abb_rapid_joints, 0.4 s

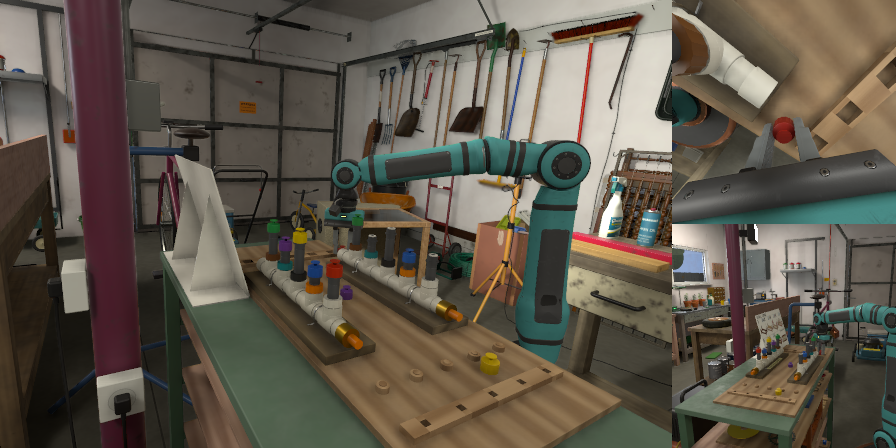R joints 44 -3 105 0 78 88, 470 -388 45, 0 0 -100, 74 -67 0, 28. Camera 1126 525 376, -55 -80 -22, -83 55 6
MoveAbsJ [43.5,-3.0,104.5,0.1,78.1,88.3], vmax, fine, tool0;
g_MoveTo 27.7;

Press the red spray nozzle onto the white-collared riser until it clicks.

MoveAbsJ [41.4,-4.6,95.3,0.1,89.1,90.5], vmax, fine, tool0;
g_MoveTo 1.1;
